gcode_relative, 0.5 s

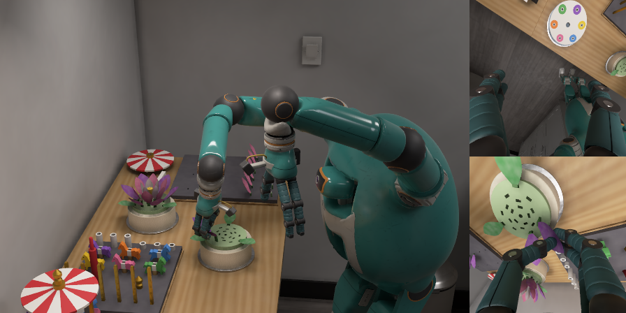R 494 -88 125, -2 -28 -96, 77 60 -20, 0, tips 0 5 137, 12 16 147, -12 17 148. L 489 374 440, 0 1 -100, 0 -100 -1, 126, tips 0 75 145, 12 -74 147, -12 -74 147. Base. Camera 983 1431 1148, -32 -84 -45, -93 36 -2

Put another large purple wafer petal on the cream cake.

T1 G91 G1 X-3.7 Y7.2 Z-7.9 A-5.5 B-3.5 C0.2 S0.0
